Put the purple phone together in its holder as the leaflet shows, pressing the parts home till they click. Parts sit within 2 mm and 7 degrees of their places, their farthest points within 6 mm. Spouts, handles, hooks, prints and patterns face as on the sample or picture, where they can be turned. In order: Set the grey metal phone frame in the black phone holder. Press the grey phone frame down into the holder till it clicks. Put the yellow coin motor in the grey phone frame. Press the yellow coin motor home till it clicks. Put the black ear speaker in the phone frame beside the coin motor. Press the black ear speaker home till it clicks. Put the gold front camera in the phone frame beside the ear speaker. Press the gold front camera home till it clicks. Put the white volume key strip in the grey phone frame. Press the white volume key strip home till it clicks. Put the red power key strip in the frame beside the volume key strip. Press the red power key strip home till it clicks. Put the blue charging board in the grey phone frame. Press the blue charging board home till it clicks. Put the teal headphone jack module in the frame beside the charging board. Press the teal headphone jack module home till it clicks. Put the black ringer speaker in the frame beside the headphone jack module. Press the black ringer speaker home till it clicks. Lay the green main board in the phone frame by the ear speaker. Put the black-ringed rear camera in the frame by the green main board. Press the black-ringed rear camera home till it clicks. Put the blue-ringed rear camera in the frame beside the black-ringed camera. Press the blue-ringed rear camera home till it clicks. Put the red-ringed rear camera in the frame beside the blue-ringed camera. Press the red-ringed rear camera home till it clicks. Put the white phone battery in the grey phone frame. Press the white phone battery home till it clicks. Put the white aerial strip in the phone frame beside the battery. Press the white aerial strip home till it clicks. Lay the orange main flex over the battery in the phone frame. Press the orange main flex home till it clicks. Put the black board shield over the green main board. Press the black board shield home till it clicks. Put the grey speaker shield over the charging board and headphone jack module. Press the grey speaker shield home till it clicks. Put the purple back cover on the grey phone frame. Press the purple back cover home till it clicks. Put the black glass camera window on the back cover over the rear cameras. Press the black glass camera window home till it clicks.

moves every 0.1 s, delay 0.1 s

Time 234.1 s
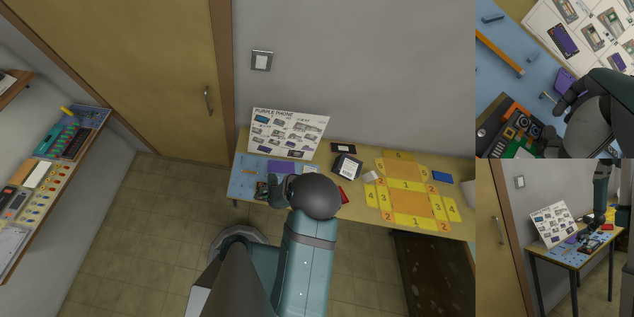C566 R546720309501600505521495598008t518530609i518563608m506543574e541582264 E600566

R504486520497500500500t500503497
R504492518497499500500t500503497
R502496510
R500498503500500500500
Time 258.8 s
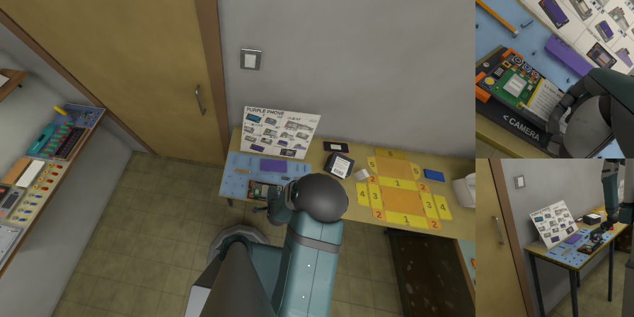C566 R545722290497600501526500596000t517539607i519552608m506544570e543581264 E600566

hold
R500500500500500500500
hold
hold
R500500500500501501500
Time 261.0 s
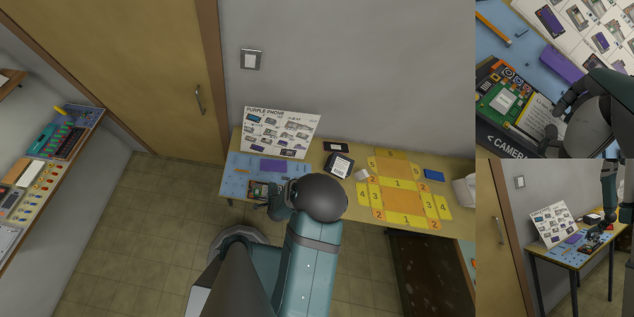C566 R546720297501600506523494597005t517532607i518562608m506543574e542580264 E600566

R500500500
hold
R500501499
R499502492
R497503486
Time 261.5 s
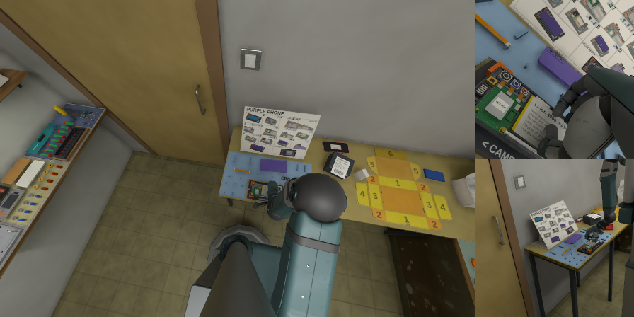C566 R546720298501600507522493597005t517532607i518562608m506543574e542581264 E600566

R498504488
R499505494
R500506498
R500506499
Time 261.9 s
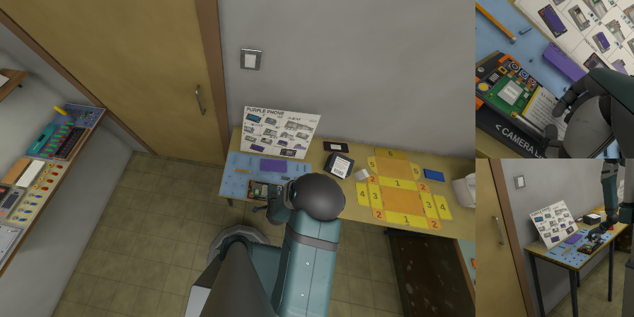C566 R545721294501600507522493597005t517532607i518562608m506543574e543583264 E600566

R500507498
R500508499
R500507499
hold
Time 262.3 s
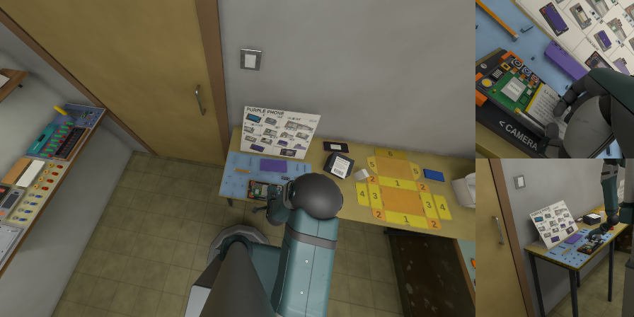C566 R545723293501600507522493597004t518534605i518562607m506543574e543584265 E600566

Rt500498503
hold
R500505501t500495503i499501501
R502496508498499500500t500494504i499502501
R503487517496499500500t500494504
R504486524496500501500
R504489523496500501500t500501499
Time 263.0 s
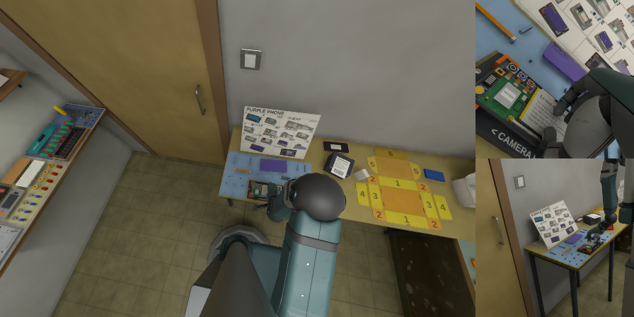C566 R546720296501600504522496598010t517528608i518564608m506543574e542580263 E600566

R503494515t500502498
hold
hold
hold
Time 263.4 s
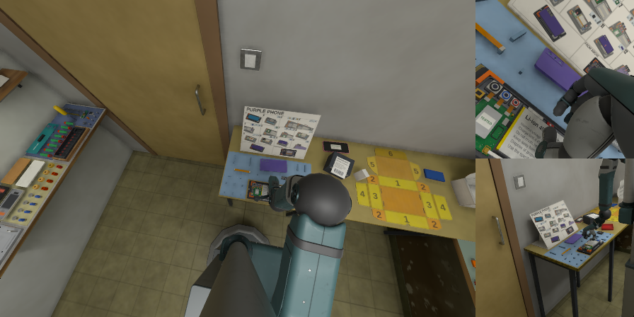C566 R547717303500600500521500598009t517529607i518564608m506543574e542577262 E600566

R500500500 B496500500
B484500500
B469500500
B455500500
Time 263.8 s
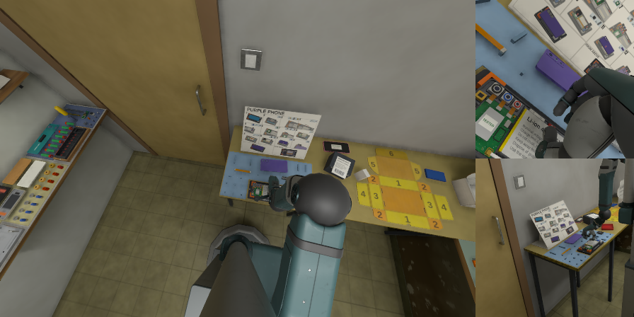C566 R546718303500600500521500598009t517529607i518564608m506543574e540578263 E600566

B447500500
B445500500
B451500500
B462500500
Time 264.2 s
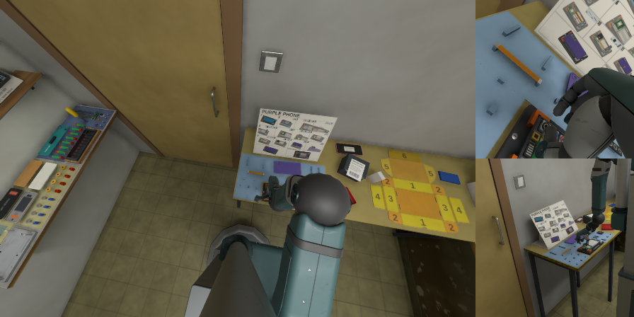C566 R547717303500600500521500598009t517529607i518564608m506543574e542577262 E600566

B477500500
hold
hold
hold
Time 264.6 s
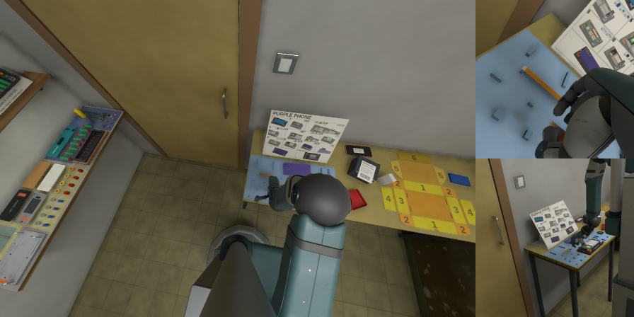C566 R547717303501600500522500598009t517529607i518564608m506543574e543577262 E600566

hold
hold
hold
hold
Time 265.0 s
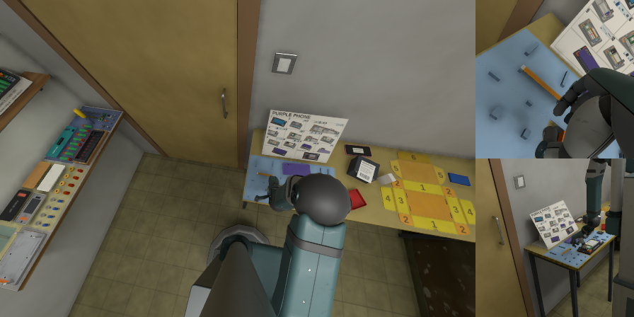C566 R547717303500600500521500598009t517529607i518564608m506543574e542577262 E600566

R499500514500499500500
R498501528500498500500
R498503536500497500500
R498504538
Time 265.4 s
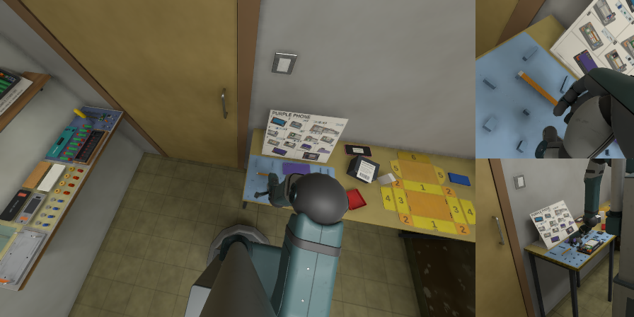C566 R546718309500600500520500598009t517529607i518564608m506543574e541579263 E600566

R498506532500498500500
R498508523
R499505513500499500500
hold
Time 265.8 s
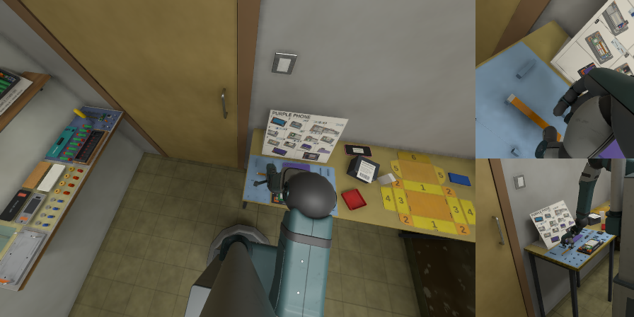C566 R546720322500600500517500598009t517529607i518564608m506543574e539584266 E600566

hold
hold
R497503500
R495507500
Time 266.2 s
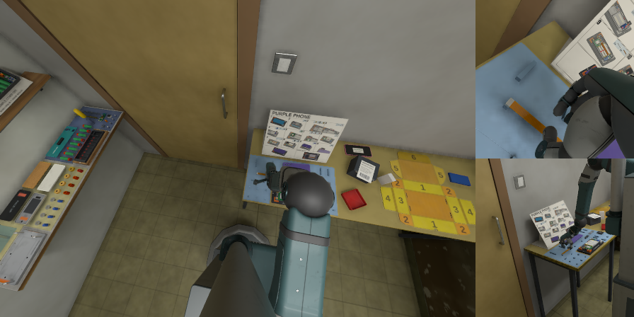C566 R546721323501600500517500599009t517529607i518564608m506543574e539585266 E600566

R495511499500500501500
R496512499500501501500
R498509500
R499505500
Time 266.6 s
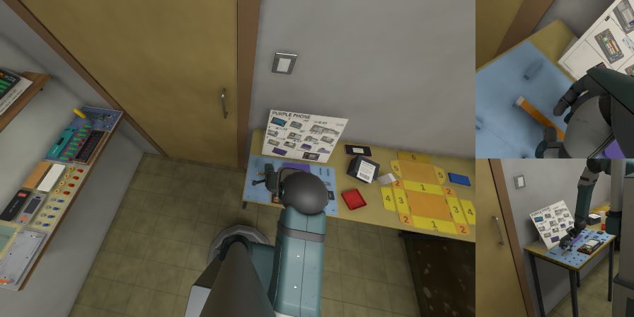C566 R544725323499600500517501598009t517529607i518564608m506543574e538588267 E600566

R500502500
hold
hold
Rt500504500i501495500
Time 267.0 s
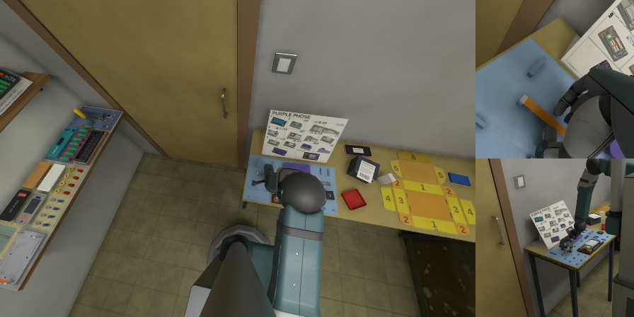C566 R543726323499600500517500598009t517529607i518564608m506543574e538590268 E600566

hold
Rt500504500i501495500
Ri500495500
Rt500502500i500495500
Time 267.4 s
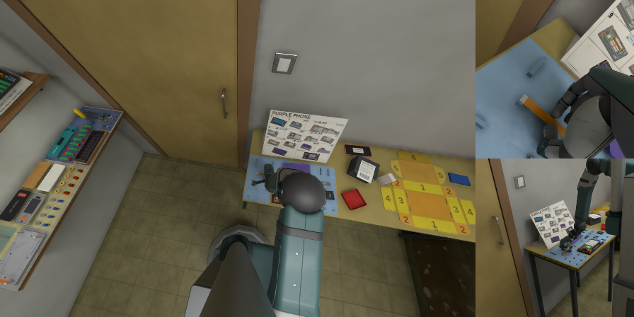C566 R543726323499600500517500598003t517533607i519559608m506543574e538590268 E600566

Rt500502500i500494500
Rt500499499i500499499
Ri500499498m500500499
Rm500500498
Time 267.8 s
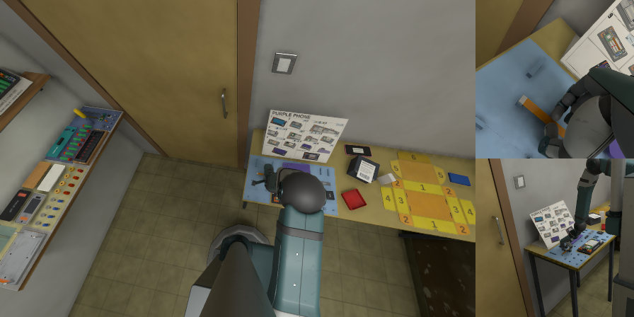C566 R543726323499600500517500598001t517534606i519556608m506543574e538590268 E600566

R500498500t500502500i500498500m500500497
R500494499i500498500
R499489496
R498485491
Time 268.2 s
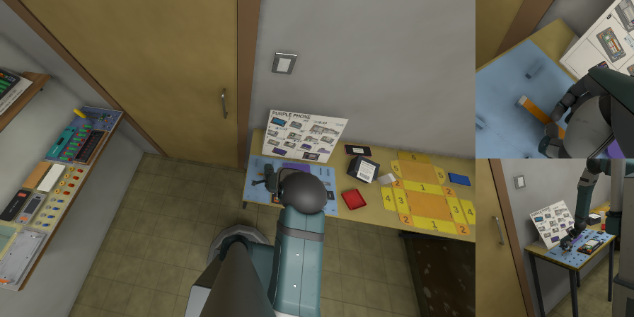C566 R543725323499600500517500598000t517534607i519554608m506544571e538589267 E600566

R497484484i500498499
R496486478
R496490478
R497494481
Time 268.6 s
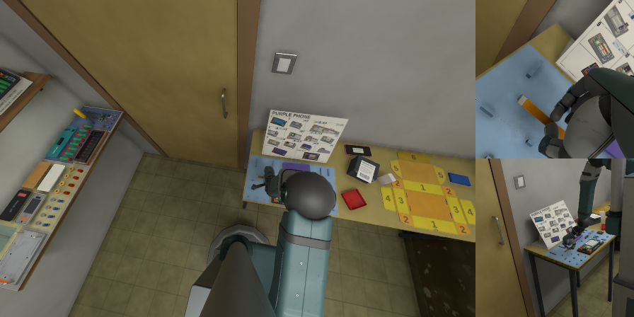C566 R542719316499600500517500598000t517534607i519554608m506543571e538581265 E600566

R498498489
hold
hold
hold
B504500500
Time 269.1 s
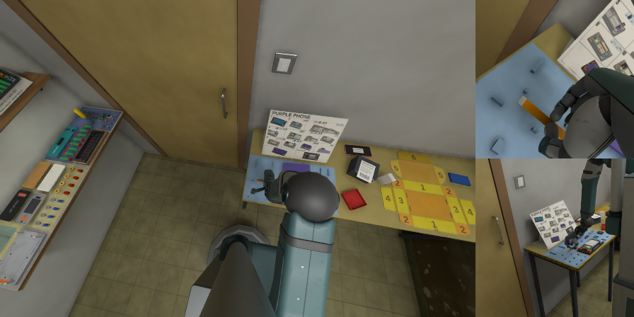C566 R541718312499600500517500598000t517534607i519554608m506543571e538579264 E600566

B516500500
B533500500
B546500500
B551500500
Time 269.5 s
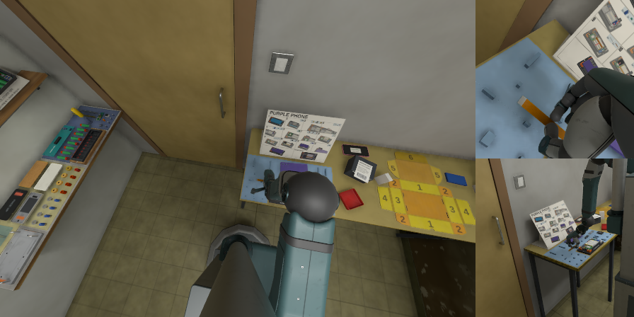C566 R542718312500600500517500598000t517534607i519554608m506543571e539579264 E600566

B547500500
B537500500
B521500500
hold
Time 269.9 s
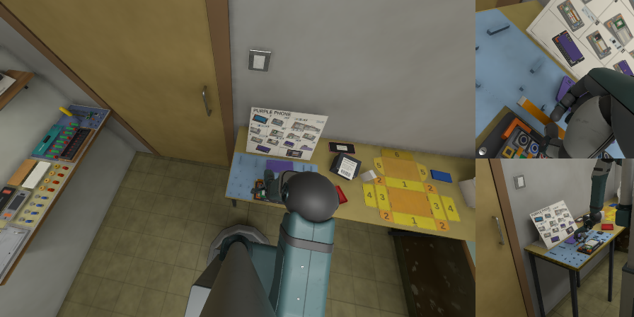C566 R541718312499600500517500598000t517534607i519554608m506543571e537579264 E600566

hold
hold
hold
hold
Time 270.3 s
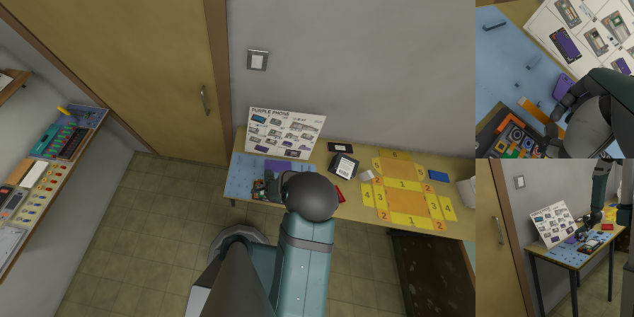C566 R542718312499600500517500598000t517534607i519554608m506543571e538579264 E600566

hold
hold
R507500487500501499500
R514500475500501498500
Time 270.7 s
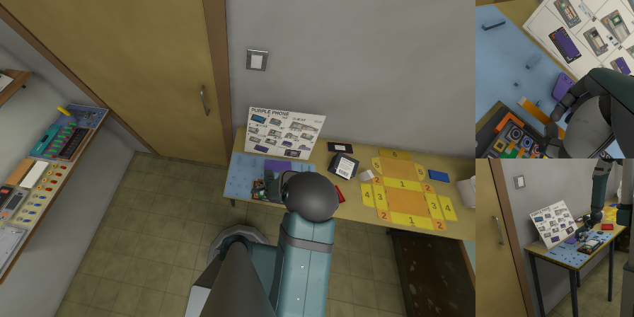C566 R542718312499600500517500598000t517534607i519554608m506543571e538579264 E600566

R518501468500502497500
R519503466499502497500
R516505470499502497500
R513505478
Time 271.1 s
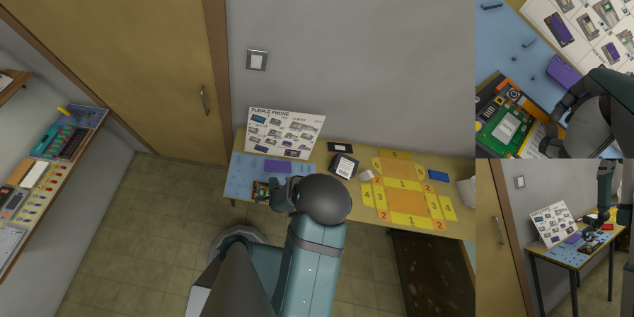C566 R548718300503600500520500598000t517534607i519554608m506543571e543578262 E600566

R507504488500501499500
R503501495
R501500499
hold
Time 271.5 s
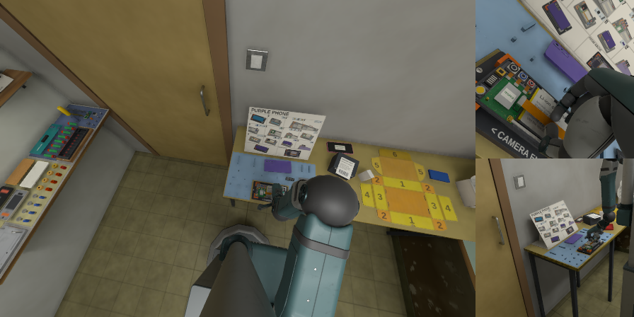C566 R552720294504600499521500598000t517534607i519554608m506543571e546579262 E600566

hold
R501502500
R502505500500501500500
R502506500
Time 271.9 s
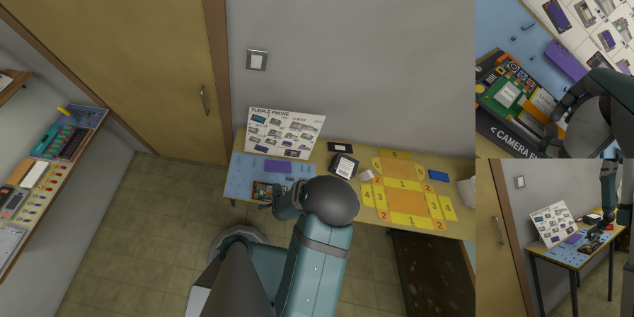C566 R552720294505600499522500598000t517534607i519554608m506543571e546579262 E600566

R501504500
R500502499t501500500i500501500
Rt500496501i499507500m500500502
Rt500494502i499510500
